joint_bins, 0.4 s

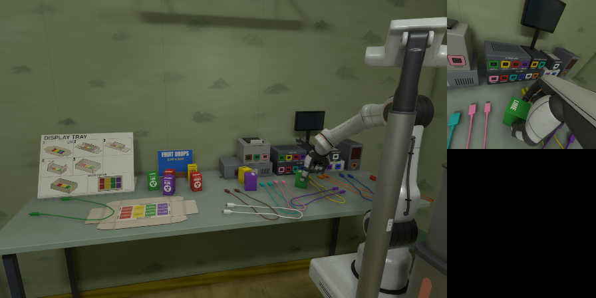R joints 1 -3 123 -36 26 62, 623 -15 876, 21 24 -95, 77 -64 1, 27, tips 22 33 175, 23 99 171, 9 64 89, -14 61 80, -31 59 73. Torso joints 344. Base. Camera -563 670 1391, 94 -21 -27, -21 -98 1

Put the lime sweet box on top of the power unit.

128 128 128 128 128 128 52 128 125 129 128 129 128 128 128 128 128 128 128 128 128 128 128 128 128 128
